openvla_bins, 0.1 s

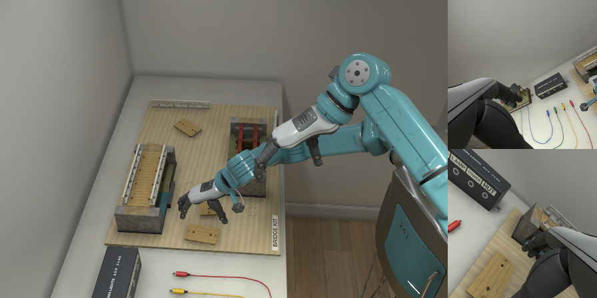R -54 183 1241, 1 73 69, -98 -13 15, 96, tips 15 -11 123, 22 104 124, 4 104 125. L 122 33 864, 0 73 69, 97 -18 19, 96, tips 15 12 123, 21 -106 124, 4 -106 125. Base. Camera 1909, 0 -73 -69

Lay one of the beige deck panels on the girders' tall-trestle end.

127 134 130 128 128 128 255 128 128 128 128 128 128 128 128 128 128 128 128 128 128 128 255 128 128 128 128 128 128 128 128 128 128 128 128
